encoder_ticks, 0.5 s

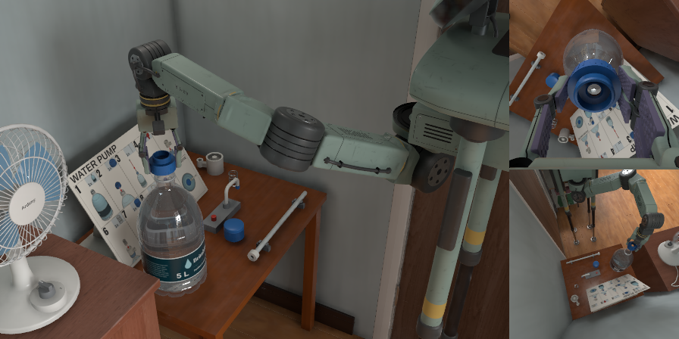R joints -70 115 88 79 66 97 -145, 727 253 381, 0 1 -100, 72 69 0, 57. Torso joints 598. Base. Camera -78 1090 1124, 46 -69 -56, -84 -55 -1
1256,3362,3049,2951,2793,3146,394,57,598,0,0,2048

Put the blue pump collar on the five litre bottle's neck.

1294,3362,3057,2933,2793,3146,377,47,598,0,0,2048
